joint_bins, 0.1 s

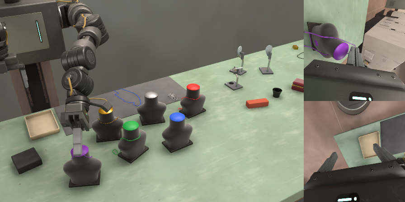R joints 143 3 -134 114 -34 35 -163, 449 -82 153, 0 0 -100, 0 100 0, 110. L joints 96 3 -107 37 -33 -2 23, 880 74 130, 77 -26 -58, 55 -19 82, 1. Torso joints 643. Camera 1556 20 684, -79 32 -53, 40 92 -3

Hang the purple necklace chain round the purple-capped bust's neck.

128 128 128 128 128 128 128 255 127 128 130 125 127 128 131 1 128
